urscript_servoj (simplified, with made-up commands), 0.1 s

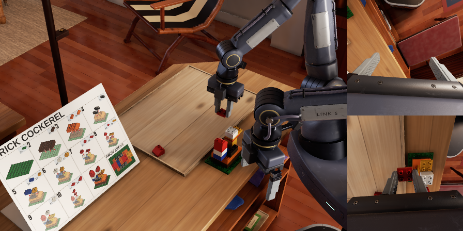R joints -3 6 -26 121 -22 48 -42, 325 -353 150, 0 0 -100, -55 84 0, 31. L joints -35 29 -6 87 -15 75 35, 444 41 268, 0 0 -100, 0 100 0, 110. Torso joints 513. Base. Camera 929 653 1084, -30 -71 -64, -92 38 1
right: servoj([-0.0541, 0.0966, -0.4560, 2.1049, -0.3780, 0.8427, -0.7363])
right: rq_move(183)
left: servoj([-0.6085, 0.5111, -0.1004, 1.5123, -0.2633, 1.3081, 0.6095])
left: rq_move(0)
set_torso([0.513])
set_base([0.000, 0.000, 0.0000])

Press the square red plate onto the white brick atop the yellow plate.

right: servoj([-0.1520, 0.0869, -0.3933, 2.1736, -0.4173, 0.8428, -0.5133])
right: rq_move(253)
set_base([0.000, 0.000, -0.0002])
